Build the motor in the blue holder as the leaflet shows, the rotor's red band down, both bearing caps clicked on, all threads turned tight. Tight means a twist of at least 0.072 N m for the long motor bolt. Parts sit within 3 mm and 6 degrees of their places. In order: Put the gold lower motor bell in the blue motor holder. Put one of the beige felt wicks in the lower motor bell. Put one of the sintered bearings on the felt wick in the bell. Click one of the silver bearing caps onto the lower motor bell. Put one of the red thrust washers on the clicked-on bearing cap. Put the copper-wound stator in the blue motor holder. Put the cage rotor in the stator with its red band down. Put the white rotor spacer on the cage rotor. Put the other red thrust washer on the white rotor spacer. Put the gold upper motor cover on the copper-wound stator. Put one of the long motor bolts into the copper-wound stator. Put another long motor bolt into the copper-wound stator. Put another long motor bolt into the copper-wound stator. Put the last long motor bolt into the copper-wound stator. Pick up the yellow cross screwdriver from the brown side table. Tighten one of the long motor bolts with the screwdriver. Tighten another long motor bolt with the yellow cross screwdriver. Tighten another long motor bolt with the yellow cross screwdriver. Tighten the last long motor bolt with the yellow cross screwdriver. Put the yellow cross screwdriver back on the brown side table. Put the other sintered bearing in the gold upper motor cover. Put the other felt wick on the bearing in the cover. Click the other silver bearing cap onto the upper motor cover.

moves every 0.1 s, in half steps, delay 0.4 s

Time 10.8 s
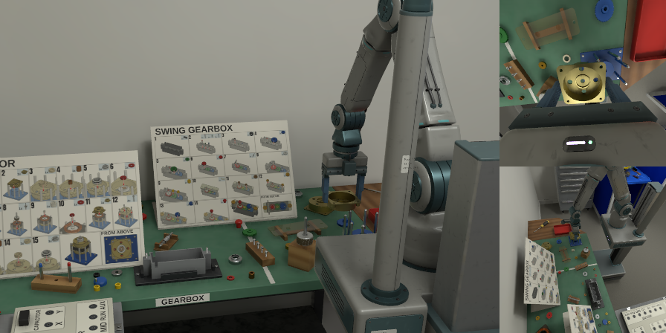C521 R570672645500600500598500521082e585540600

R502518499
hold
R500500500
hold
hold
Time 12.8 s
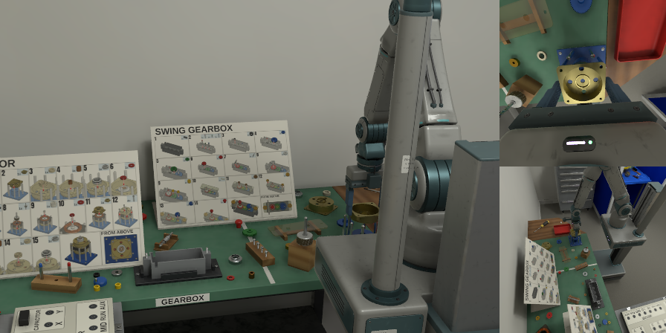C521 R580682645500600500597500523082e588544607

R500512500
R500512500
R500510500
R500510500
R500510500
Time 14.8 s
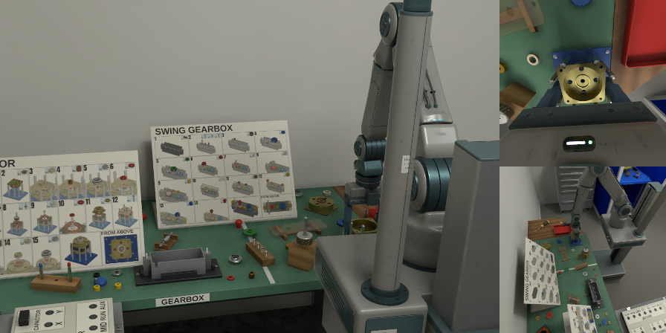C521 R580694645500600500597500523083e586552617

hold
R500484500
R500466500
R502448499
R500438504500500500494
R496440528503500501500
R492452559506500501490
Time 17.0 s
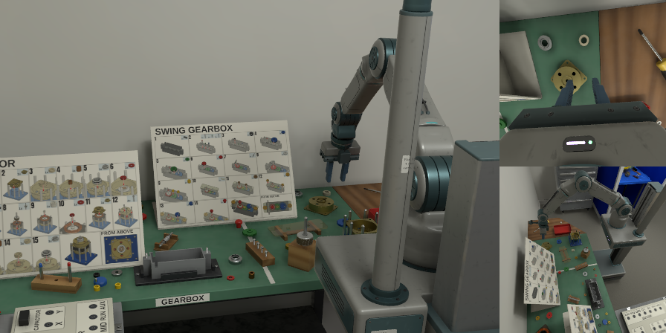C521 R568688721495598521597500523036e584584639

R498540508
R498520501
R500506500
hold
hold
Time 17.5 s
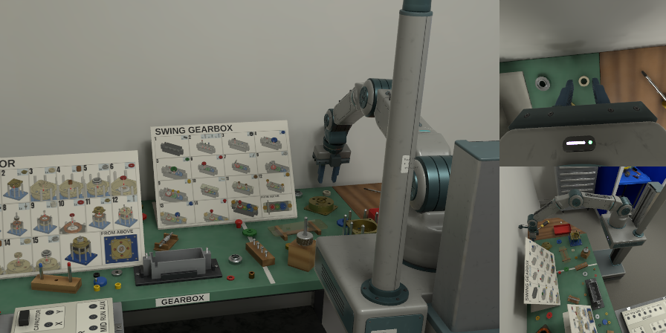C521 R565699738494597525597500523036e583604645

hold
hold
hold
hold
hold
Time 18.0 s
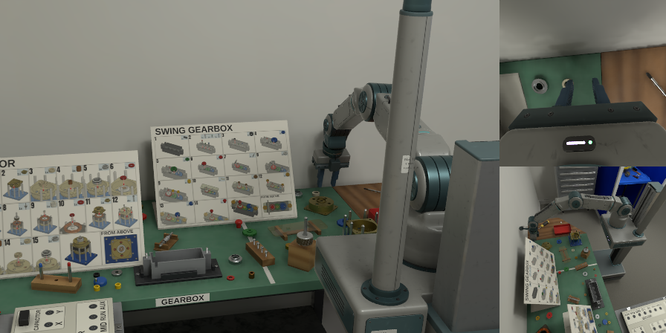C521 R565701738494597526597500523036e583606645

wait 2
R500486500502498499500
R498472501502492499500
R490464499503478501500
R482468497504460502500
R468476494505446504500
R460488492505436504500
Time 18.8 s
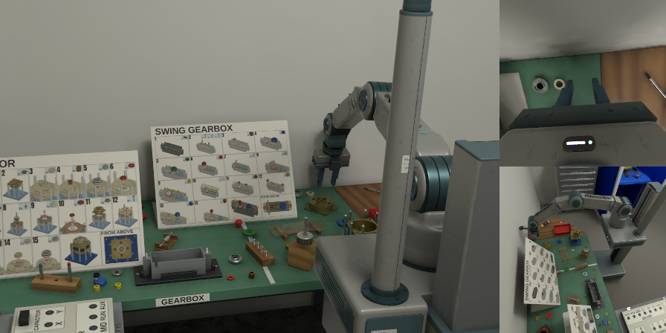C521 R565699738494596526597499524036e583605645

R454498491506432506500
R456506490506434506500
R467516492506442506500
R477528493505454504500
R489534497501472502500
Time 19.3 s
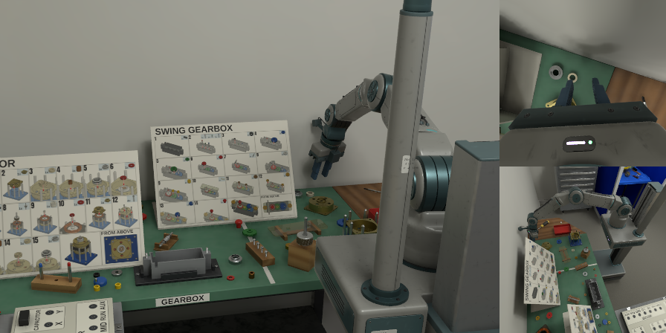C521 R556694736478595523573500569036e589601645

R494530499
R497518499500498500500
hold
hold
hold
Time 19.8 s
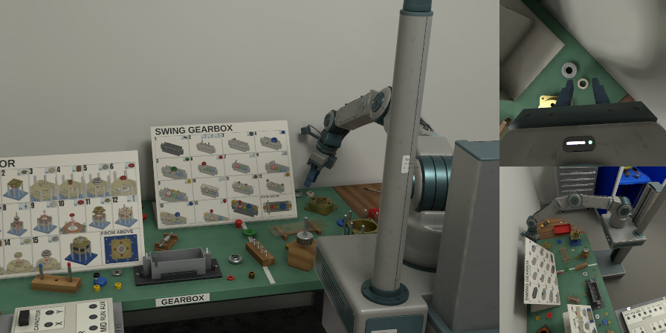C521 R551700735469594516545499589036e592610647

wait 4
R502512499
R502526499
R500532500
R500526500
R500514500
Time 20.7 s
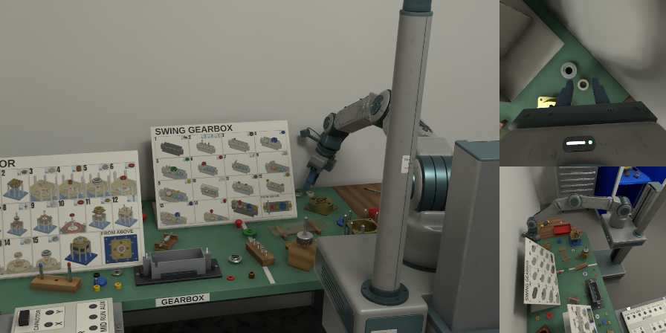C521 R551702735469594516545499589036e591613647

hold
hold
R500500500500500500485
hold
hold
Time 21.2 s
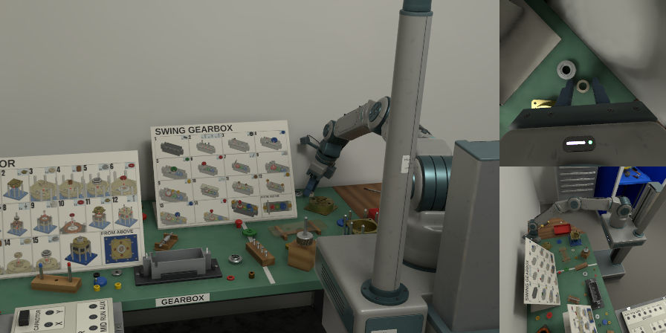C521 R551707735469594516545499589036e591617648

hold
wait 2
R500484500
R502466496500498500500
R506446480500494500500
R510438456499490498500
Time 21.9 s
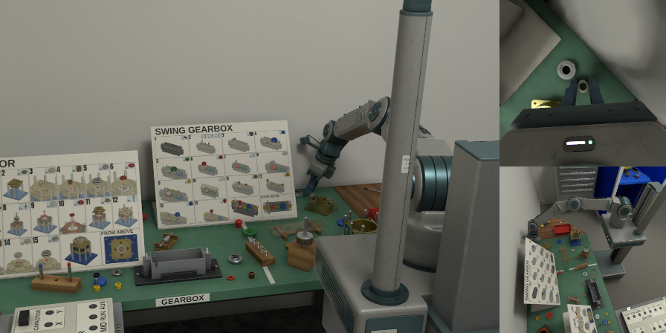C521 R551707735469594516545499589022e591617648

R521444424499484498500
R529460395499480498500
R536468379498476497500
R536468375497472495500
R533468374498470497500
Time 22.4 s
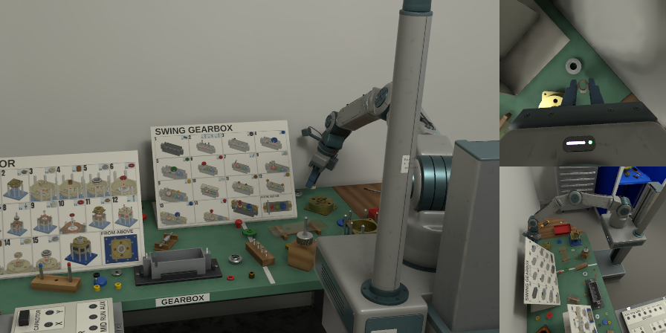C521 R552697730469594515541499591022e595604646

R534470376498468497500
R537470376499468494500
R537470376499468494500
R534470376498470497500
R535470377498472497500
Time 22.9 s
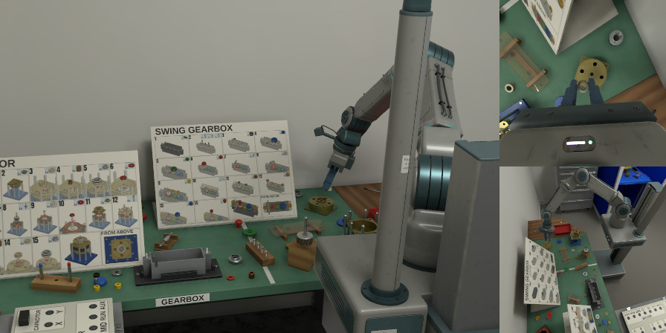C521 R561688700469595507520499598022e609576635

R538470378500474496500
R535474382500476496500
R527502403499480498500
R521534431499484498500
R510558463
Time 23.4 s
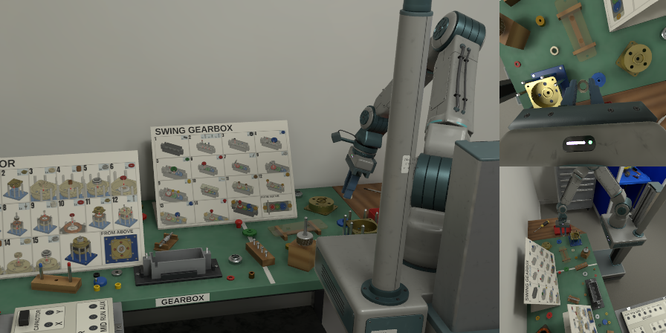C521 R572679663473596499490499600022e620554615

R502564487
R499554498
R501538502
R500518500500500500500
R500506500
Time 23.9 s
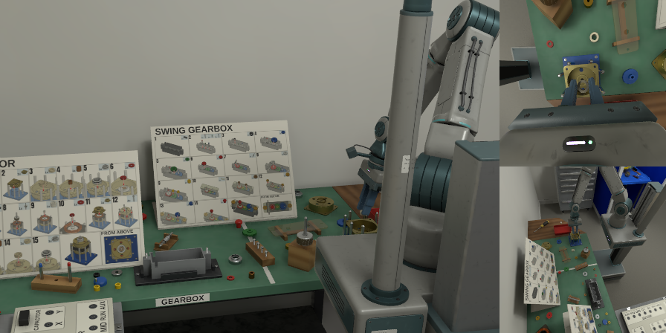C521 R578684645476597496477499597022e622552612

hold
hold
hold
hold
hold
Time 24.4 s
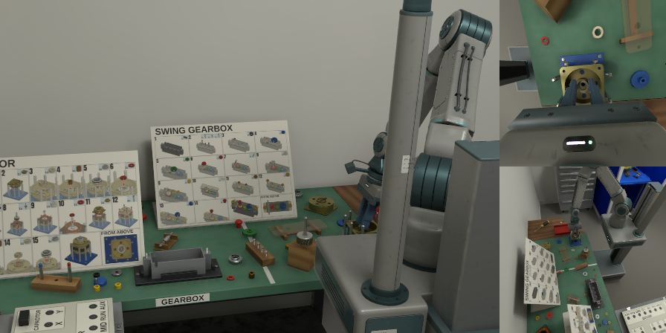C521 R578692644476597495477499597022e621558618

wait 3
R500504500
R502508499
R502510499
R500506500
R500504500
R500502500
R497502499
R498500501499500503500
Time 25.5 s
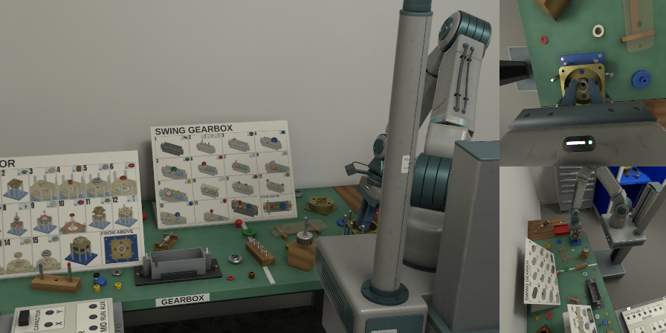C521 R578694644476597495477499597022e621559619

R500500500497500507500
R502502499497500511500
R503502501497500511500
R501502502499500510500
R500502500500500507500
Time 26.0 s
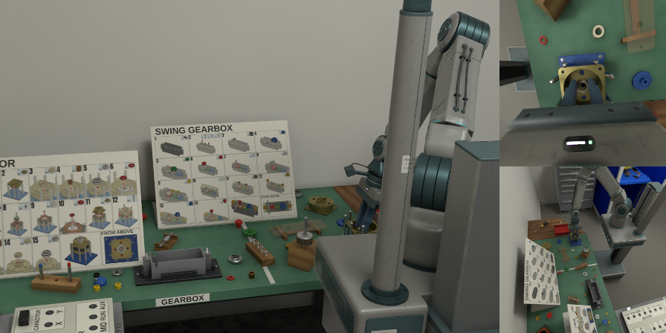C521 R578694644475597495477499597022e622559620

hold
R500500500498500501509
hold
hold
hold
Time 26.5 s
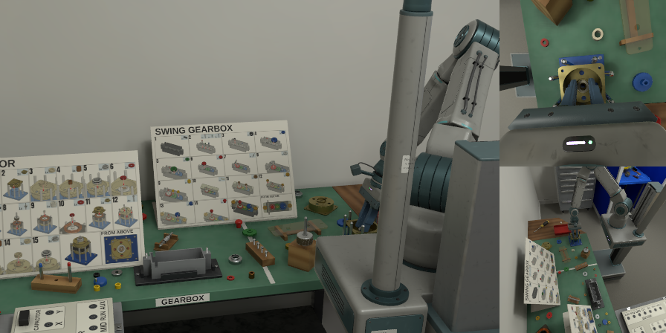C521 R578695644467594493477499597022e631564619

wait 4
R499502498
hold
hold
hold
R502484499
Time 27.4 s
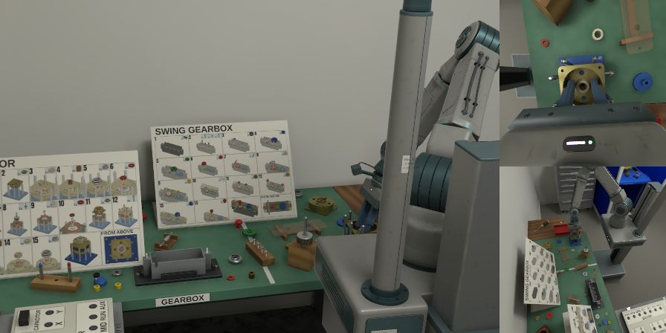C521 R578695644466594492477500597031e632564620

R500466500
R500448500
R499438498
R483434496502504499500
R462440495501510497500
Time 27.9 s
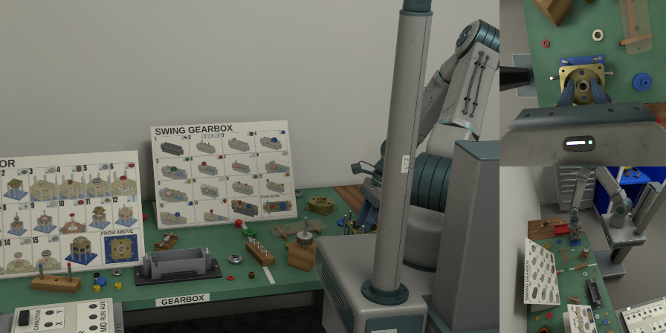C521 R578693644466594492477500597031e632563619

R425468490500514496500
R395496485500518493500
R380512485499522491500
R377514484499526491497
R379516483501530490500e360494509
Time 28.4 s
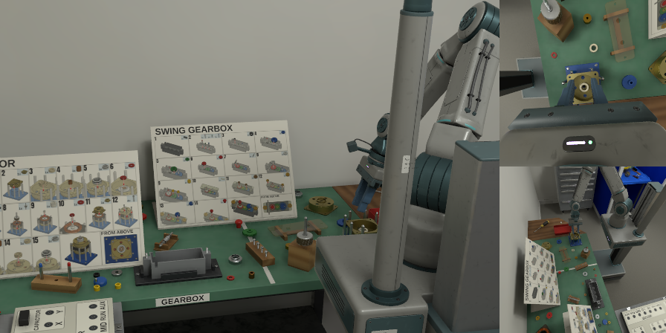C521 R570677643468595495483499599031e625550609

R379514483501530490500e365500501
R379514483501530490500e367506490
R384514483498532489500e364510478
R382514481498534489500e365516468
R380514480497534488500e372524464
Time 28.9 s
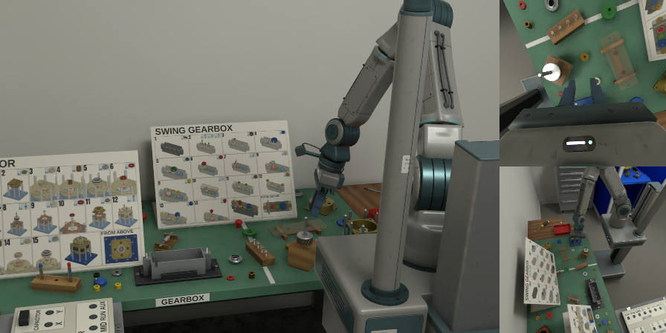C521 R541681639475597502505500600028e596548612

R378514481495534489500e384532464
R378514481496532490500
R380514480496532490500
R379514478495532491500
R377514480495530491500
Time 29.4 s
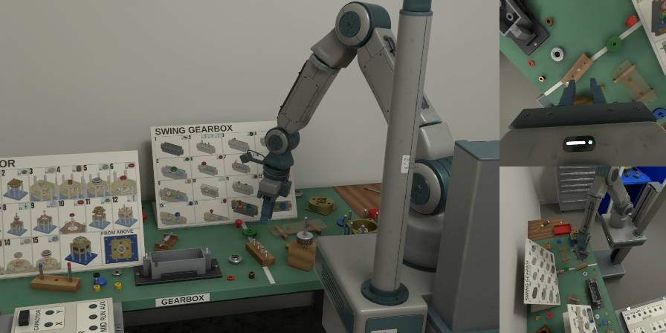C521 R509684634486599506535499594028e561552606

R378516481496526493500
R381516482497524495500
R385518481495522496500
R412534486496518498500
R444552492497512499500
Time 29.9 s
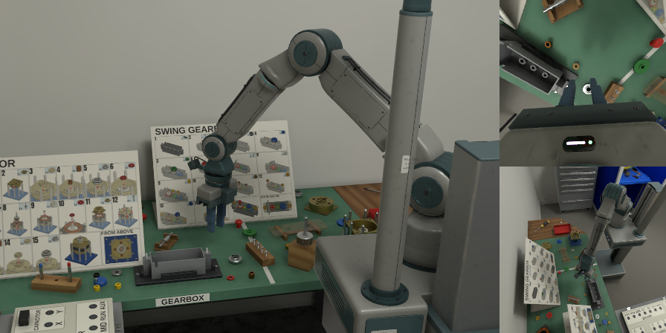C521 R476688628496600504560499580028e535565597

R475552497
R493538500500502500500
R500520500
hold
hold
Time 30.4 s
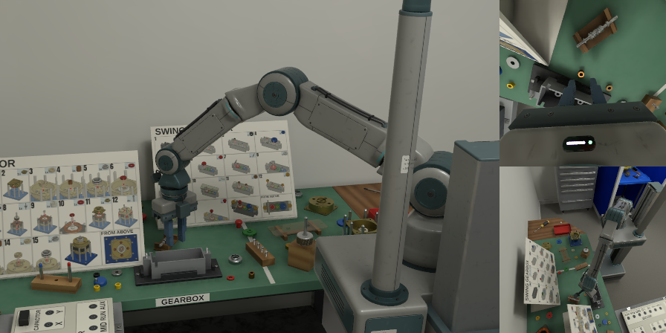C521 R453698624500600500572499569028e518586594

R501498502
hold
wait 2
R501498502
hold
hold
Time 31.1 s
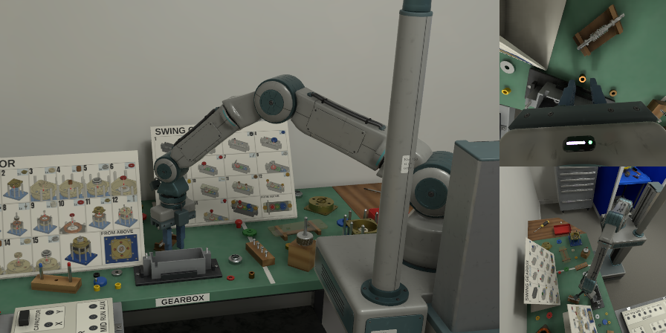C521 R452701624501600501572499569028e516590594

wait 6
R500512500
R497524499
R497530499
R500526500
R503514501
hold
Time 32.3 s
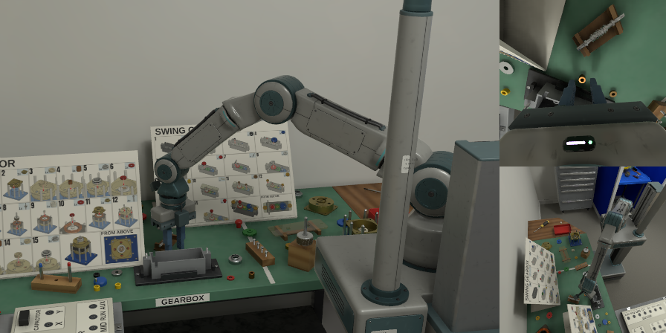C521 R452703624501600501572499569028e516591594

R500500500
R500500500500500500481
hold
hold
hold
hold
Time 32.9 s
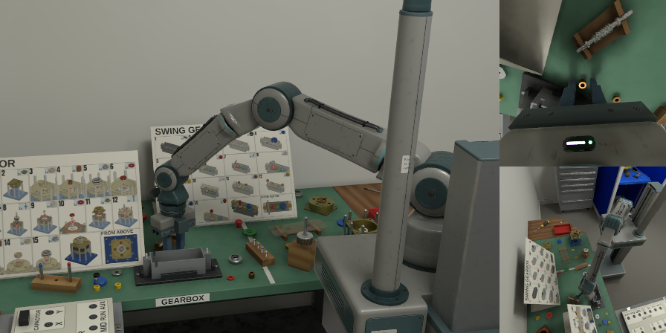C521 R452707624500600501572499569028e515595595

R500500500500500500494
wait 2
R500484500
R503468501
R518450503500504500500
R541442505502506499500
R573450511502508499500
R603466514501508497500
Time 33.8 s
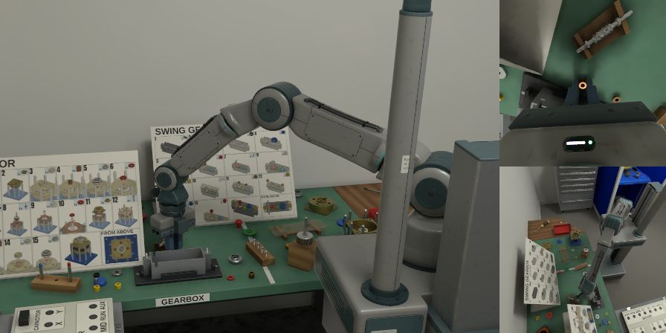C521 R452705624500600501572499569014e516592594

R619476518501512494500
R621478517502514496500
R621480517502514496500
R622480519503514493500
R622480519503516493500
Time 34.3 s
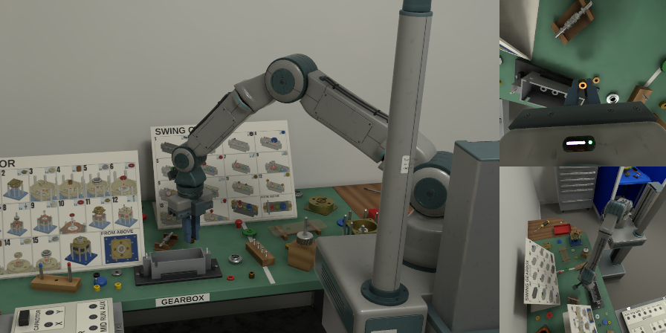C521 R467694626501600502576498565014e524577595

R621478517503516493500
R621478517501516494500
R622478519501516494500
R621480517501516494500
R621480517503516493500
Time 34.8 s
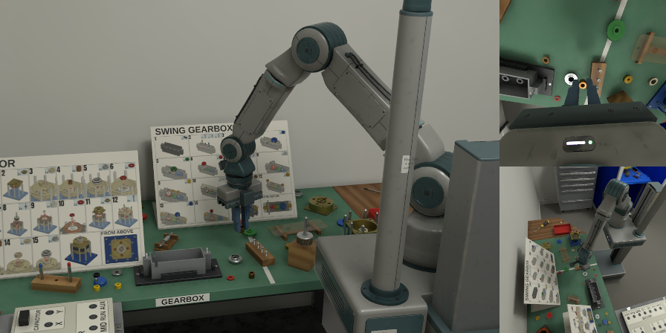C521 R499689632505600504584493554014e538560596

R621478517503516493500
R622478519501516494500
R622480519501516494500
R619480518501514494500
R618480516501512494500
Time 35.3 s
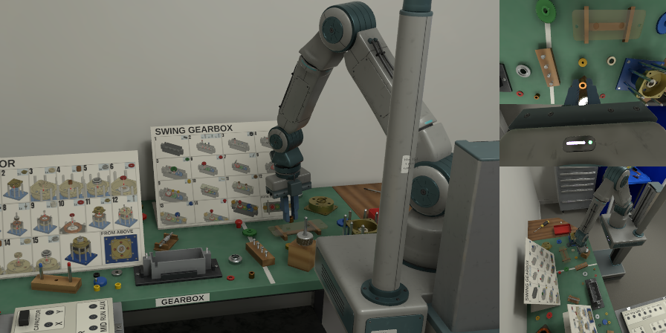C521 R532683637511599505591488540014e552550596

R615484516501510497500
R594510512501508497500
R566540508501508497500
R532560506
R509562504
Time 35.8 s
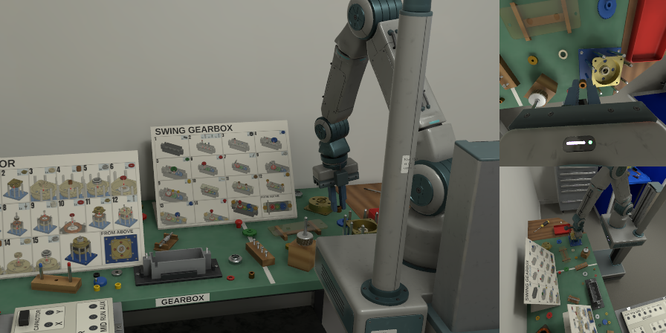C521 R564678642516599505595484527014e566543597

R500550500
R499534498
R499518498
hold
hold
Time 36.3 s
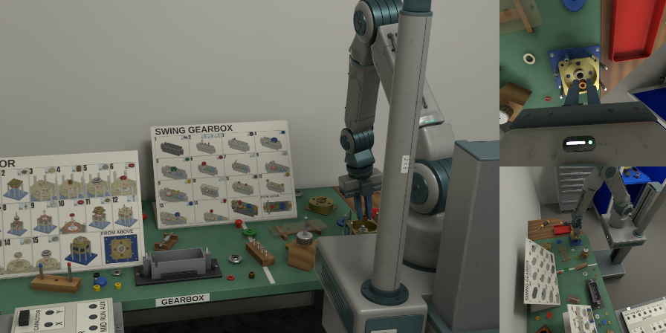C521 R580689644517598504596482522014e568551609

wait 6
R501500502
R500502504
R500502504
R501502502
R500502500
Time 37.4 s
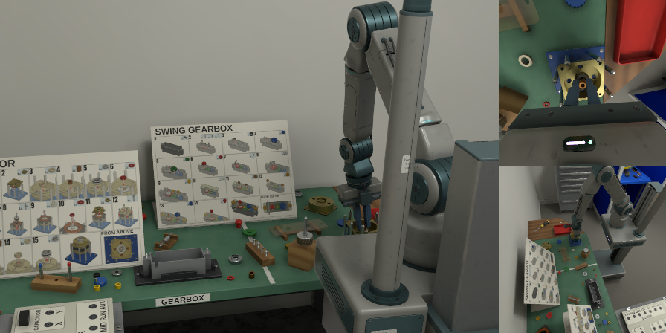C521 R579692644517598504596482522014e567552611

hold
R498502501
R500502500500500504500
R500504500499500510500
R502504499498500515500
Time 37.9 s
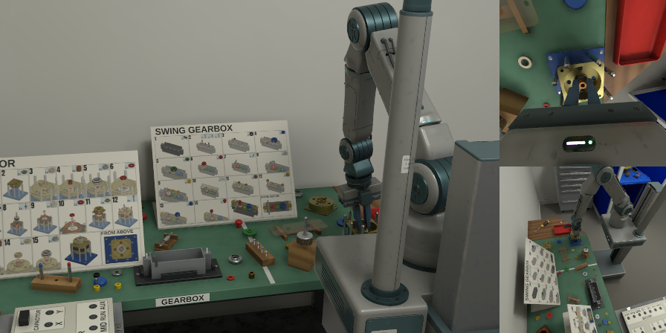C521 R580693645517598504596482522014e567553611

R502504499495500519500
R500502500495500519500
R501502502496500517500
hold
R500500500499500503510
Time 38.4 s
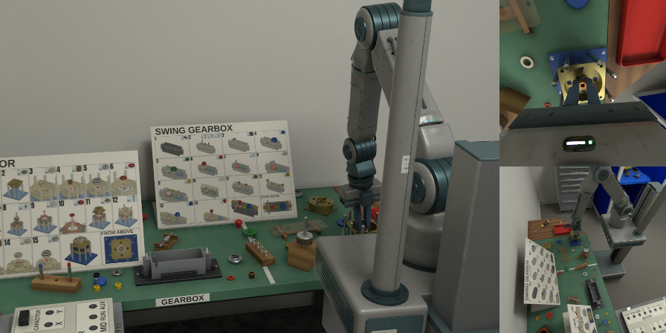C521 R579694645511599503597488523014e573553614

R498500501500500500507
R500500500
hold
hold
hold
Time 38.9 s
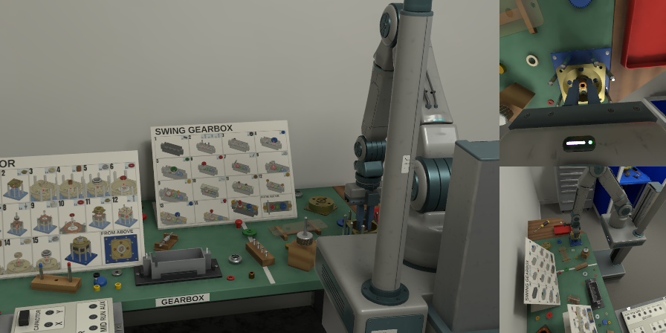C521 R580694645500600501597500523023e586553617

R500484500
R500468500
R500452500
R499442503502500499500
R494438525507496500500
R485444552512492504503
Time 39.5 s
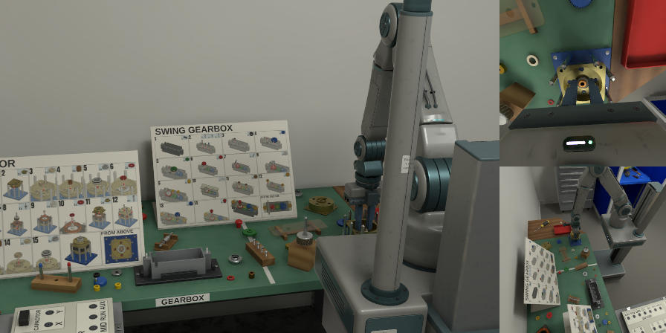C521 R580693645500600500597500523021e586552616

R473468582512488504500
R462492603509484504504
R454508613505480504500
R453514614503476505503
R454516613506474506500
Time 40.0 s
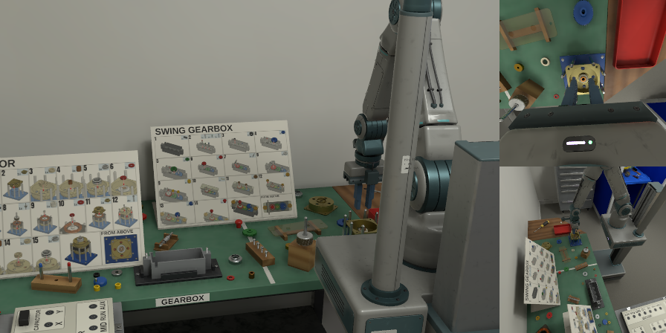C521 R577678653499600507596500527024e589544607

R453516614507474507503
R453516614507474507500
R455516614507474507500
R458514615510474508500
R459514617512474509500
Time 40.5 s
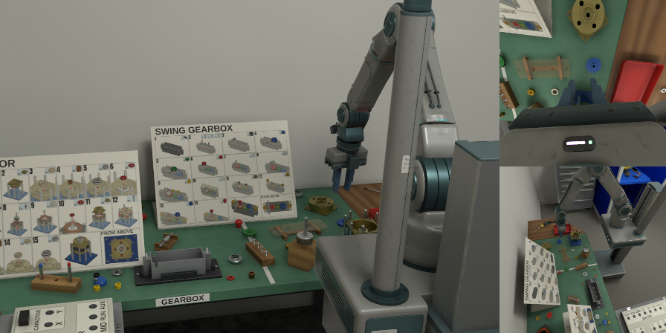C521 R566680679494599510590501544029e589554619

R463512619515476509500
R462512617518478510503
R453520607520478509500
R444532588519478507500
R451548547510482505500
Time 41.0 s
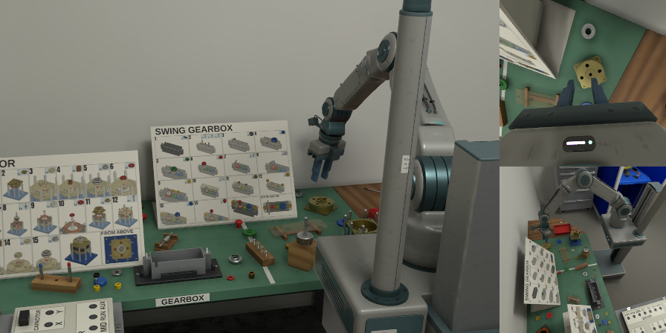C521 R553684713483597515575503566032e590580638

R466558509502488503500
R480550494
R492536495500498500500
R501520497
hold
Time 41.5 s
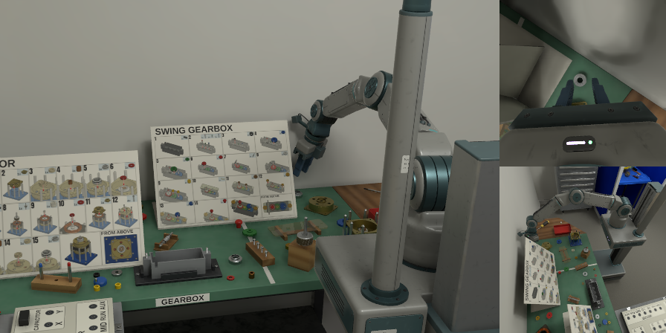C521 R541693734473594522561499579035e585604645

hold
hold
hold
R500500500
hold
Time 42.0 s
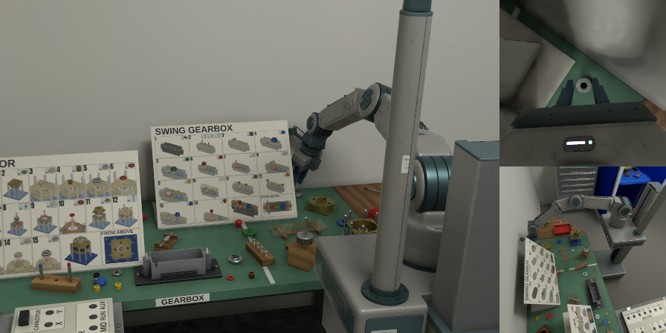C521 R539699733473594521560500580035e584607646

hold
hold
R502512499
R503524498
R504530500
R504526500
R502514499
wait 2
R500500500500500500478
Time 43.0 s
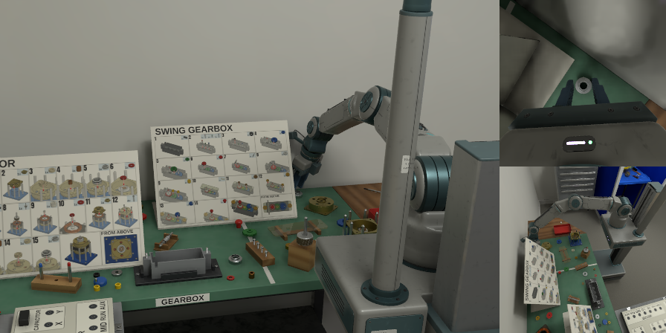C521 R540703733473594521560500580035e584610646

hold
hold
hold
hold
hold
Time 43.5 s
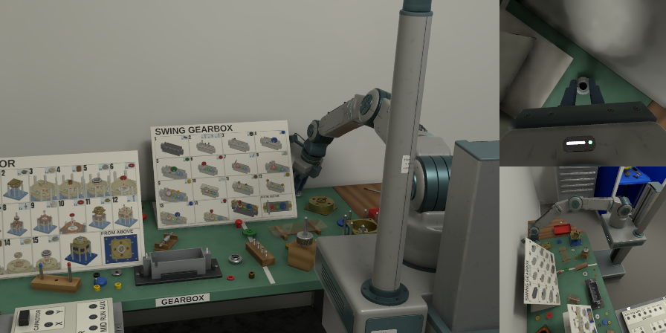C521 R540705733473594521560500580023e584611647

R500484500
R505468497500498500500
R523454481500492500500
R544452461501486502500
R555450433501478502500
R555452410500472500500
R546458392500468500500
R537464381497468499500
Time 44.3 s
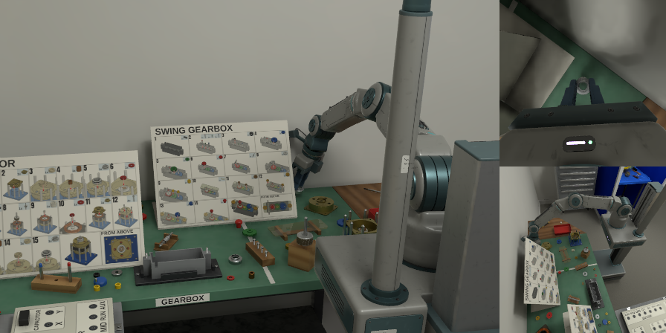C521 R542700731472594520558499582023e587605646

R532468377497466499500
R531470375499464498500
R534472376500464500500
R538470378498464501500
R541468380498464501500
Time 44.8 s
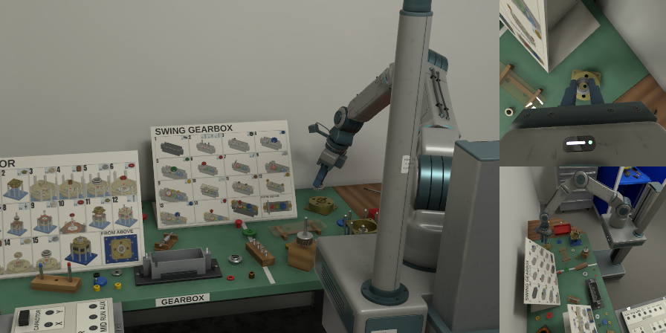C521 R555688707468594514537499593023e607579637

R543468379498464501500
R546468380498466501500
R546472385497470499500
R541494399499474498500
R535520420500480500500
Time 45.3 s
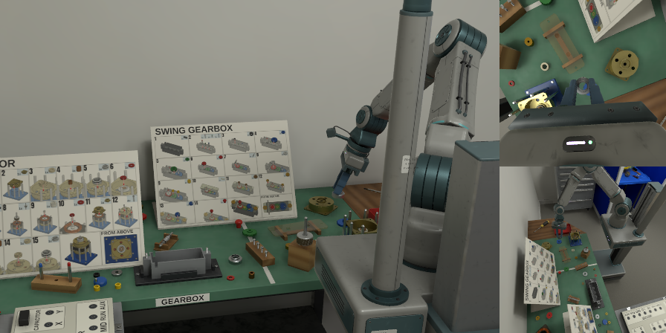C521 R566680674465594503505498600023e622563622

R521546454498488501500
R507560484498494501500
R499554498
R498538501
R500518500
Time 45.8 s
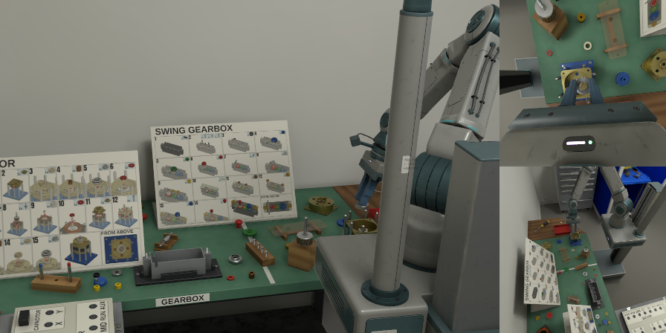C521 R577677646466594494479499598023e634554608

R501506502
hold
hold
hold
hold
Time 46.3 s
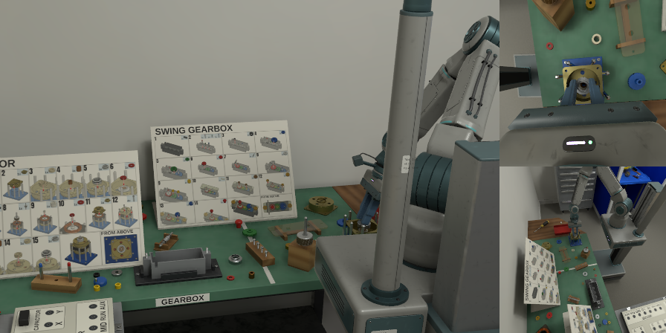C521 R578689644466594493477499597023e635561615

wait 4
R500502500499500498500
R500504500496500498500
R498504501493500497500
R498506501493500497500
R500506500495500496500
R500506500495500496500
R498504501492500495500
